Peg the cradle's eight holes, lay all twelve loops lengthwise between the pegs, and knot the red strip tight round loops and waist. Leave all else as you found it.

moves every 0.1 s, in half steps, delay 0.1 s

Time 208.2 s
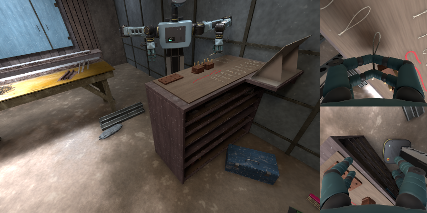C535 R475596571500600500504500600090t518447631i519553631m481553631r481447631e416545619 L620605590501600500507500400000t519502609i519493610m481495610r481505610e660550655

L399500431499456502500
L404508435499462502500
L406512436497464501500e458540376
L406512436497464501500e446534383
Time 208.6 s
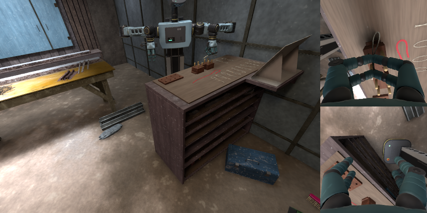C535 R475596571500600500504500600090t518447631i519553631m481553631r481447631e416545619 L602604577500600501536500407000t519502609i519493610m481495610r481505610e658559628

L411512439497466501500e441524394
L439508459499476502500
L470504481
hold
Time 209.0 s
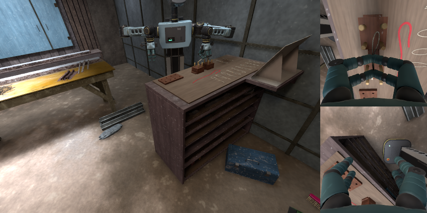C535 R475596571500600500504500600090t518447631i519553631m481553631r481447631e416545619 L587606566500600500553500415000t519502609i519493610m481495610r481505610e648564609

hold
hold
hold
hold
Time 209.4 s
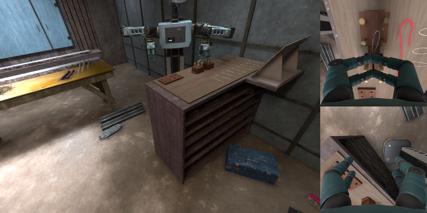C535 R475596571500600500504500600090t518447631i519553631m481553631r481447631e416546619 L586606566500600500555500416000t519502609i519493610m481495610r481505610e648564609

L500502500
L503502499
hold
hold
